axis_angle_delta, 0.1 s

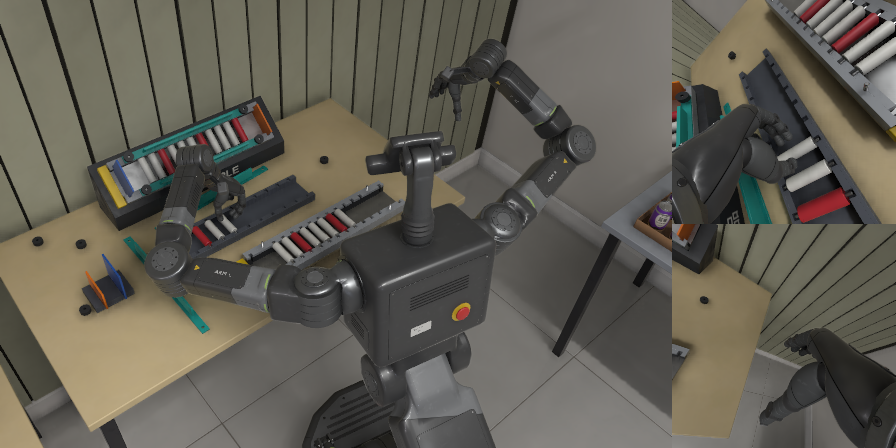R 474 -368 267, 0 0 -100, 100 0 0, 96, tips 15 -12 123, 21 106 124, 4 106 125, -13 107 122, -28 104 102. L 541 250 50, -5 21 -98, -21 96 21, 25, tips 14 -27 125, 24 -67 125, 7 -66 125, -10 -41 66, -22 -39 60. Base. Camera -657 584 1260, 61 -34 -71, -46 -89 3

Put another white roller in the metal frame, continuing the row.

right thumb: 0.0 0.0 0.0
left position: -0.1 0.0 -0.7; gripper: 2.5; thumb: 0.0 0.0 0.0; index: 0.0 0.0 0.0; middle: 0.0 0.0 0.0; ring: 0.0 0.0 0.0; little: 0.1 0.0 -0.1
base: 0.0 0.0 0.0
